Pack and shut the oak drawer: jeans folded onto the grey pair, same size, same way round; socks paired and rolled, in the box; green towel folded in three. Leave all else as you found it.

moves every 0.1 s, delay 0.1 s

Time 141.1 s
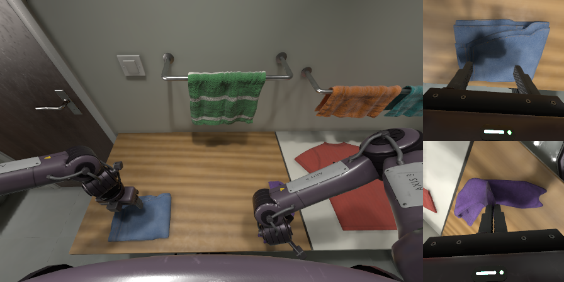C552 R561677290535588531434547442003e591574297 L424664301500600500600500500073e374555263 E500552

R492514490e485513502
R493514490e487513500
R494513491
R495511493
R497507496
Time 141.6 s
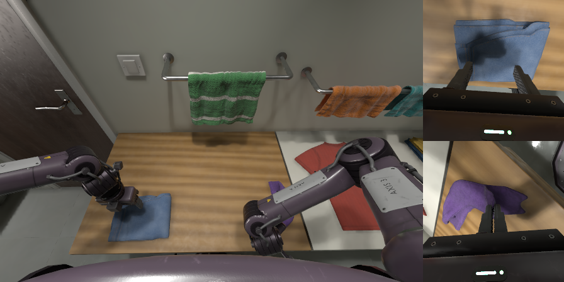C552 R557684285535588531434547442003e584581297 L424663301500600500600500500073e374555263 E500552

hold
hold
R501499499
hold
hold
hold
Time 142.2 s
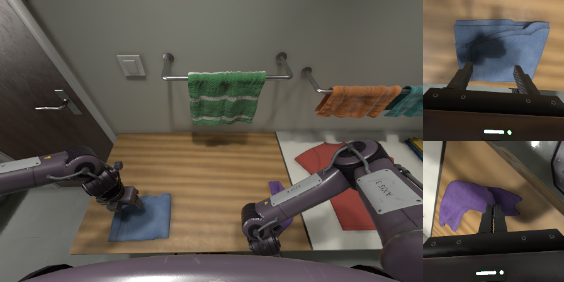C552 R557685285535588531434547442003e584582297 L424664301500600500600500500073e374555263 E500552

hold
R502487501499500501500
R504474503498500502500
R506470505498500502500
R508471506498500502500e520472500
R508471508498500503500
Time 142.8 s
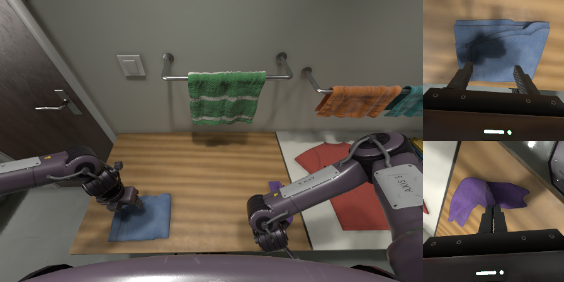C552 R559674287532590528432543440003e592572297 L424664301500600500600500500073e374555263 E500552

R508472509498500503500
R510473509498500502500
R511473510498501502500
R512472511498501503500
R513472513497500503500
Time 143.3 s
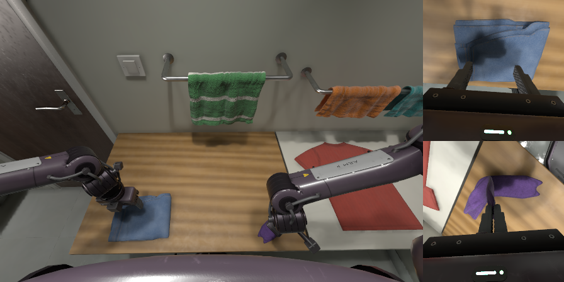C552 R564659293527593524430536439003e608557289 L424664301500600500600500500073e374555263 E500552

R515473515497500503500
R516473517497500503500
R518473518497500503500
R519474519497500504500
R520477520497500504500
